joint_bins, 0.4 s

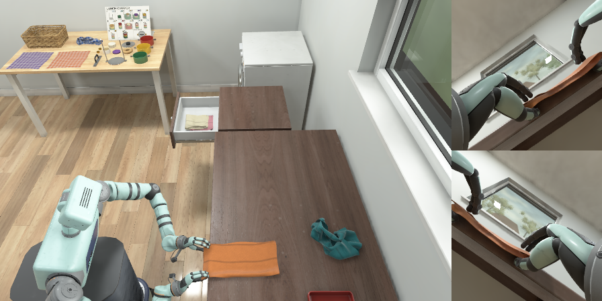R joints 69 45 -89 103 -30 -100 155, 606 -82 802, 94 21 -26, 27 -1 96, 23, tips 13 21 105, 17 55 105, 3 57 105. L joints 59 41 -73 100 -48 -78 144, 612 53 801, 91 -31 -26, -27 1 -96, 24, tips 13 -19 105, 18 -55 106, 3 -56 105. Torso joints 120. Base. Camera 706 -715 2169, 1 72 -70, 100 -5 -3

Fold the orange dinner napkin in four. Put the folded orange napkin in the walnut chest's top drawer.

129 133 132 141 141 133 119 30 128 133 128 128 123 128 128 124 128 128 133 131 142 146 133 113 26 128 124 128 128 134 128 128 133 128 128 128 128 128
